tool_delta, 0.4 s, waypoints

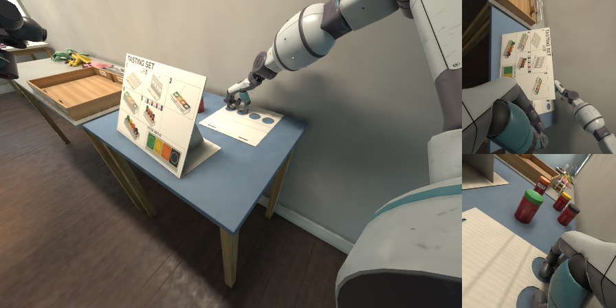R 29 409 778, -1 100 2, -83 -2 56, 14, tips 24 34 133, 26 82 135, 9 54 93. L -190 14 178, 93 10 35, 33 -59 -73, 0, tips 21 -46 153, 25 -70 155, 8 -54 93. Base. Head -40 42. Camera 408, 0 67 74, 100 0 0

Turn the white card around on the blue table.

R500500502500500500492t500505500i500492501m500500500 L501488572506487482500t500500500i500499500m500500500 B500500500
